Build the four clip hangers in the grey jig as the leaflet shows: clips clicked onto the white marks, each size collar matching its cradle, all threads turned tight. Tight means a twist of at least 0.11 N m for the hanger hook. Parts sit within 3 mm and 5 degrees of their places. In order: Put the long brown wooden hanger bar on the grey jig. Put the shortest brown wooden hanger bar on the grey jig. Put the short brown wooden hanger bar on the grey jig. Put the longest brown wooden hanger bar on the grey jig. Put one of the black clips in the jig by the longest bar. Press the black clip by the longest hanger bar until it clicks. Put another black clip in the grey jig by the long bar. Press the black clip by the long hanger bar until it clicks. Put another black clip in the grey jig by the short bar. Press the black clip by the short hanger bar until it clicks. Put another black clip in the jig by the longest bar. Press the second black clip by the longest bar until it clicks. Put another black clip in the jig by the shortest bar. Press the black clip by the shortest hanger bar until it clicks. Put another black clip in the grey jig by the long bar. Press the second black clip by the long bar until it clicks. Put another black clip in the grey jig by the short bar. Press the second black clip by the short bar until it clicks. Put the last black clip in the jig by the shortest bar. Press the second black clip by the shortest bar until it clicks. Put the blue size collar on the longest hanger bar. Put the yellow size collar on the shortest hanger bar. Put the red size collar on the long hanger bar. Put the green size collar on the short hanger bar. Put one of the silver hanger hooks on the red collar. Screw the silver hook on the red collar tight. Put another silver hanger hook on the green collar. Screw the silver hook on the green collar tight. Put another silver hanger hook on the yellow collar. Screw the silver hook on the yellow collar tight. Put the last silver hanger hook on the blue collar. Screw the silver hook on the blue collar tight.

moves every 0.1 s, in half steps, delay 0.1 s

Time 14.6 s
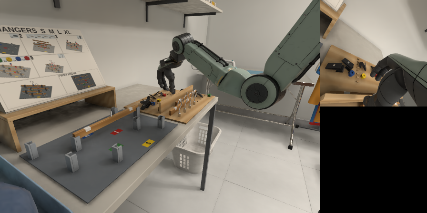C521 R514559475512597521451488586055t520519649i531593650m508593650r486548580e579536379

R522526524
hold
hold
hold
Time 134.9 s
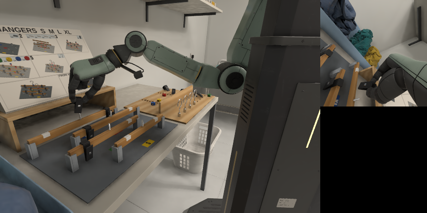C521 R433549391451585519432476431005t520540649i521574650m508554576r487552567e561531405

R444534413530474499500
R457558432513488500500
R476566463
R491558489499498502500
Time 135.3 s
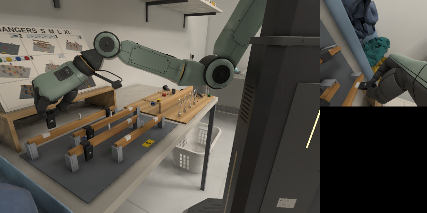C521 R421554373447580528447494415005t520540649i521574650m508554576r487552567e546525398

R500536500
hold
hold
R499500502
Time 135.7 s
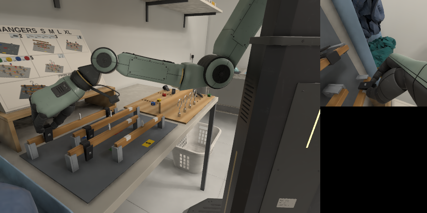C521 R419564370446580528448494415005t520540649i521574650m508554576r487552567e546525398

hold
hold
R497502501502498501500
R495504503503496503500
R494504505503496503500
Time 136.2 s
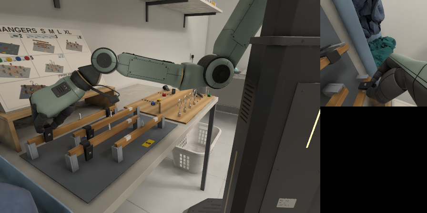C521 R419564370446579528449495414005t520540649i521574650m508554576r487552567e546525398

R496506505503498503500
R494506505505498506500
R495508503503496503500
R497512501501498503500
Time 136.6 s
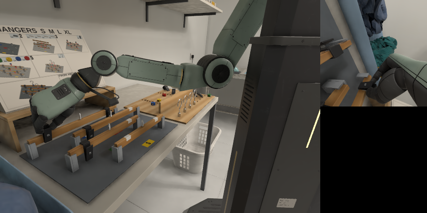C521 R417565371443577529451496413005t520540649i521574650m508554576r487552567e546525398

R499512502
R502510501
hold
hold
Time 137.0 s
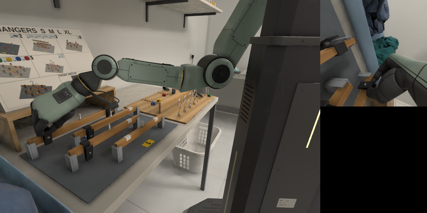C521 R417568372442576529451496413005t521540649i521574650m508554576r487552567e547526398

hold
R500500500502498501500t500507498i501493498
Rt499500500i500499500
Rt500499500i500501500
hold
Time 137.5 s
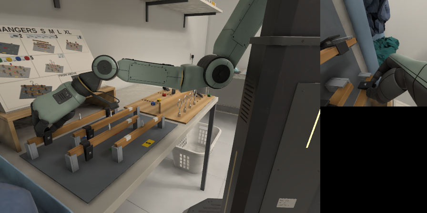C521 R417568372441576529452496412006t521539649i521574650m508554576r487552567e547526398

Rt500499500i500501500
hold
Rt500494500i499504500m500500501r500500501
Rt500493499i499505499m500500502r500498505
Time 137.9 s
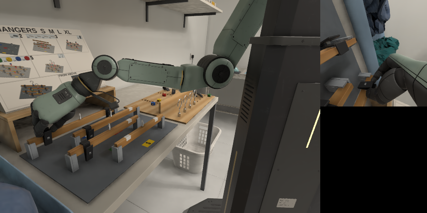C521 R417568372441576529452496412009t520538649i521576651m508554576r487552567e547526398

Rt499493499i499503499m500499508r500499506
Rt499497500m500499506r500499506
R500488500t499498500i500501500m500499509r500499506
R500466500i500502500r500498505
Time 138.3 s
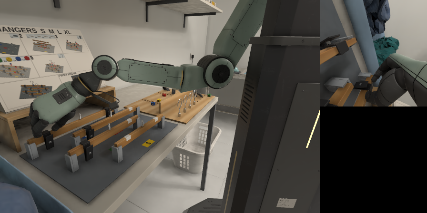C521 R417568372441576529452496412017t520531648i520580650m508552583r487550574e546526398

R497454501497502497500t500499500m500500506r500498504
R494460500490506491500
R488476498484512484500
R484490499481516481500
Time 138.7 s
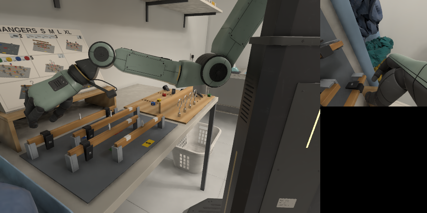C521 R416559372446580527449494414019t519530648i520583650m508552589r487548579e544524398

R484496499479516481500
R484498499479516481500
R485498500479518479500
R484496499481520479500
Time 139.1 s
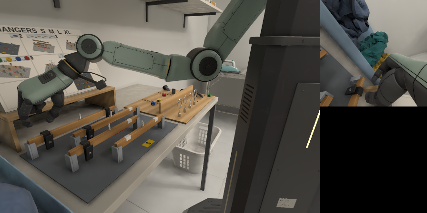C521 R413559371461590519437489423019t520530649i520583650m508552590r487548579e536520398

R484498499481520479500
R484498499482518477500
R483498501484518478500
R484498499486520479500
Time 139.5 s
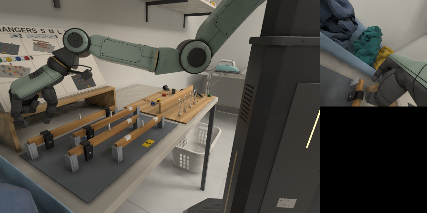C521 R410559371480597510425491434019t520529649i520583650m508552590r487548579e528514398

R485502500486520477500
R484502499486520477500
R485510500489516482500
R494522500494508492500
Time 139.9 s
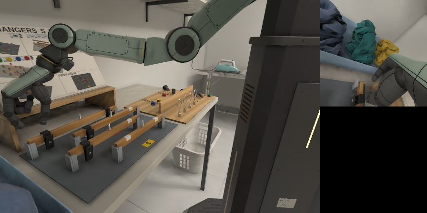C521 R407560370498600502415499447019t520530649i520583650m508552590r487548579e518505398

R499530502499502497500
R502532501
R500528500
R500524500
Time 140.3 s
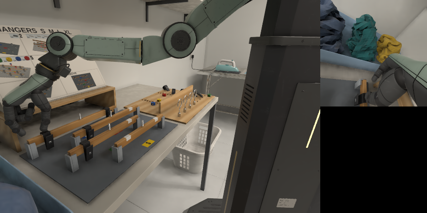C521 R407566370501600500414501449019t520529648i520583650m508552590r487548579e515502398

R502526501
hold
hold
R504496499499500502500t499502500
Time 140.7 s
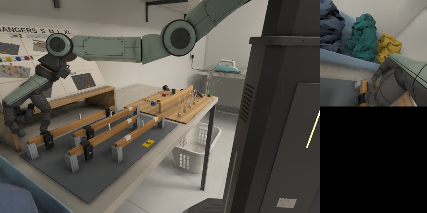C521 R407566370501600500414501449020t520528648i520583650m508552590r487548579e514501398

R511466504t499502501
R521444526497502503500
R536440551
R549454570496504499500t500499500
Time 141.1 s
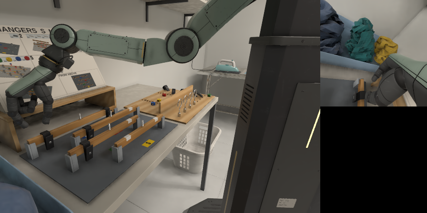C521 R410559374500600500414500450018t519530649i520583650m508552590r487548579e519506399

R559478590494510498500
R566498603492512498500
R571502607493512496500
R573500607493514496500
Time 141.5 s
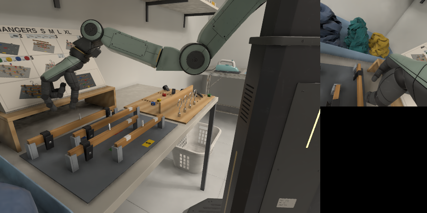C521 R423554393499600495410497456019t519529649i520583650m508552590r487548579e531516408

R573500605491514495500
R573500605492514493500
R571502607494512494500
R572502609494512494500
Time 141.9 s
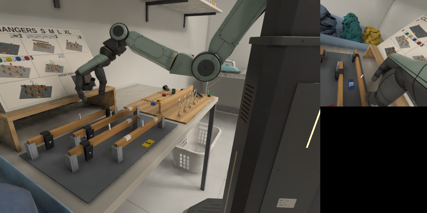C521 R439554416501599489406497466019t519529649i520583650m508552590r487548579e544524416

R573500607494514494500
R573500607494514494500
R573502607494514494500
R571500607492512493500
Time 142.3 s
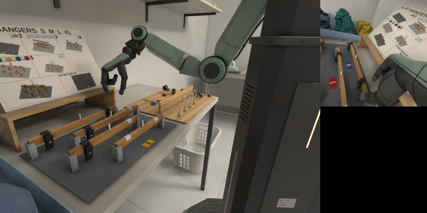C521 R455554439502599483403498476019t519529649i520583650m508552590r487548579e554527423

R571502607492512493500
R570502609494514494500
R573500607494514494500
R573498607494512494500
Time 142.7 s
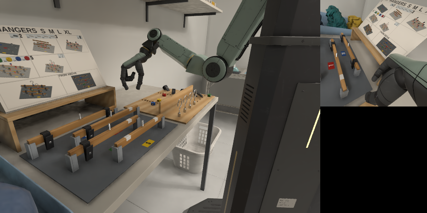C521 R471555462503597476401500487019t519529649i520583650m508552590r487548579e560528431

R573500607494512492500
R571502607494512492500
R570500609494512494500
R573500607494514494500
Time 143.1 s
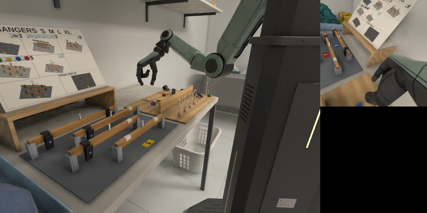C521 R485555482505596471400503495019t519529649i520583650m508552590r487548579e563526441

R573500607494514492500
R571500607494512492500
R571500607494512492500
R571500607494512492500
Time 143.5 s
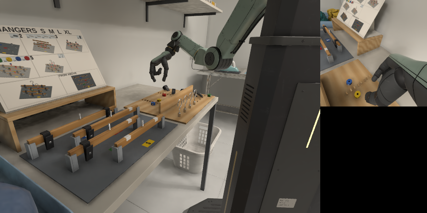C521 R503555508506593464401509506019t519529649i520583650m508552590r487548579e566520454

R569500606496512492500
R565506598496512492500
R557522583498508493500
R549536570499506496500
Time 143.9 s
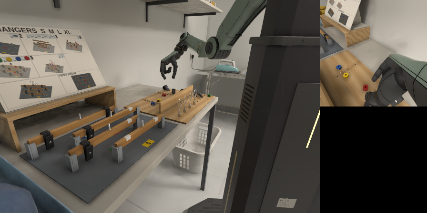C521 R518556530507591459402514514019t519529649i520583650m508552590r487548579e570510470

R532548550
R518554529
R509540511
hold
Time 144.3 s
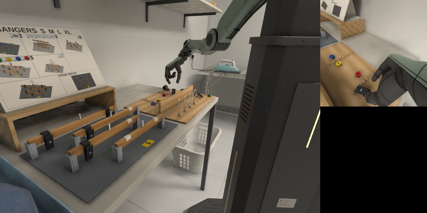C521 R525567539508590458402516516019t519529649i520583650m508552590r487548579e572501480

hold
R498500499
hold
R500502500
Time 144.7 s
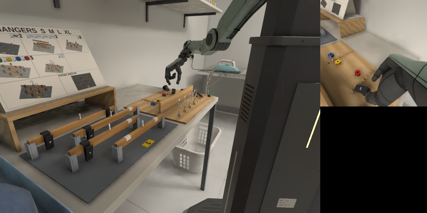C521 R525567539508591459402515516019t519529649i520583650m508552590r487548579e572501480

R502520492502500507500
R507542483506500514500
R508548482506502513500
R504540487
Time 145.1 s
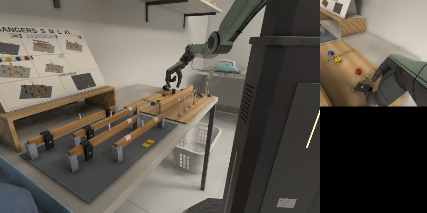C521 R525574537502592461402509516019t519529649i520583650m508552590r487548579e574504478

R500524494501500503500
R499510497
hold
hold
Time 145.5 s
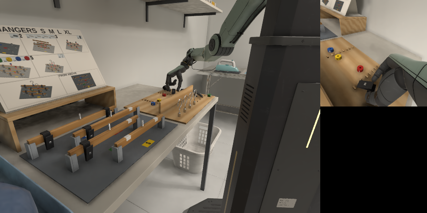C521 R525578536500593462402507516019t519529649i520583650m508552590r487548579e575507476

hold
hold
Rt500505499i500498500
Rt500507499i500496500
Rt500506500i500496500
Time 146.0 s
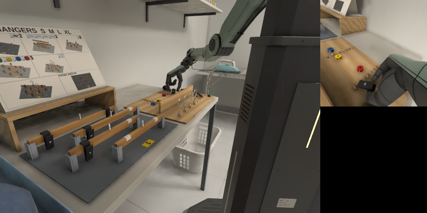C521 R525578536500593462402507517018t519530649i520582650m508552590r487548579e575507475

Rt500504500i500495500
Rt500503500i500495500
Rt500504500i501495500
Rt500504500i501495500
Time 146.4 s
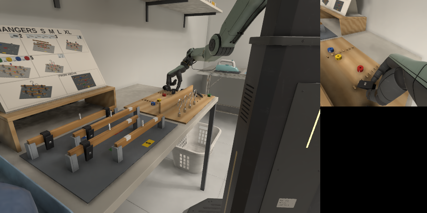C521 R525578536500593462402507517010t519536649i520577650m508552590r487548579e575507475

Rt500501499i500498499
Rt501505498i501494498m500500498r500501499
Rt501510497i501490497m500499496r500500496
R500496500t501512497i502489497
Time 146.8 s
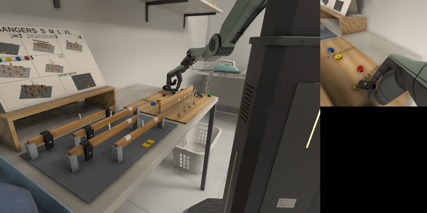C521 R525578536500593462402507517007t520538648i521574650m508552589r487548579e575507475

R501480498498500499500m500500496r500500496
R501464496i502489497m500500496r500500497
R501448498t501511497m500500496r500500497
R500450500m500500496r500501497
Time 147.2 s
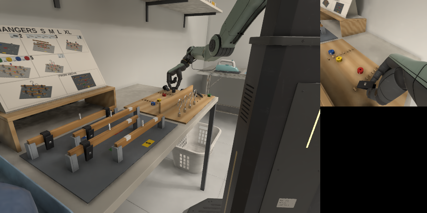C521 R525574536500592462402507517005t519539648i522573650m508552584r487548574e575508474

R500472500
Rm500500496r500501497
hold
Rm500501497r500501497
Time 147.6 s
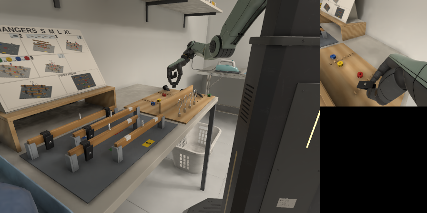C521 R525567536500592462402507517005t519539648i522573650m508552579r487550571e575509474

R499488496
R495460482
R486438466502498501500t502511497m500501499r500501499
R470432450504496499500
